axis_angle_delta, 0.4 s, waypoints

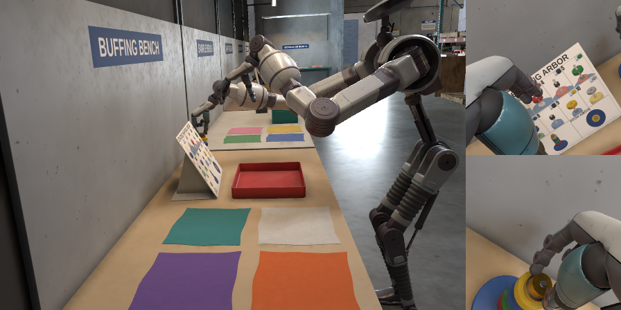R 1005 -157 176, 0 -1 -100, 100 1 0, 3, tips 4 42 154, 39 76 155, 9 55 88. L 776 151 376, 0 0 -100, -100 0 0, 119, tips 22 14 152, 30 -130 154, 6 -130 154. Base. Camera 615 2005 586, 10 -96 -24, -99 -9 -5

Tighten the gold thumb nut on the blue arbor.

right position: 0.0 0.0 0.0; rotation: -0.69 0.49 -0.54 0.1; gripper: 0.0; thumb: 1.7 0.1 -0.2; index: -1.1 -0.1 -0.2; middle: 0.0 0.0 -0.1
left position: 0.0 0.0 0.0
base: 0.0 0.0 0.0
